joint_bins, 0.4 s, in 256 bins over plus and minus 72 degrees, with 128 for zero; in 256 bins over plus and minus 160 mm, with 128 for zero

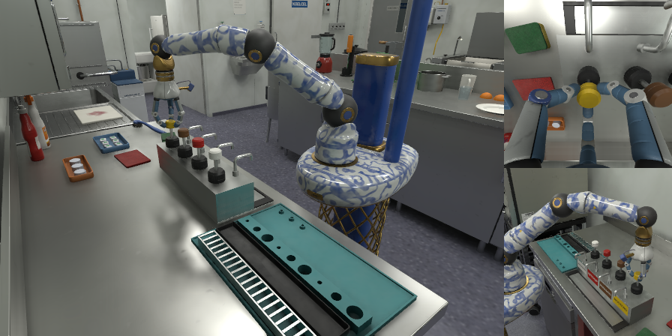R joints 32 48 -42 58 31 83 -116, 423 -455 1090, 1 0 -100, 65 76 1, 29, tips 0 -22 146, 21 12 146, -19 11 146. Torso joints 585. Base. Camera 993 511 1429, -64 -63 -43, -70 72 -1

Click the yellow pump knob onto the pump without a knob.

128 129 129 130 128 125 128 65 127 141 114 115 121 107 142 120 105 128 128 128 128
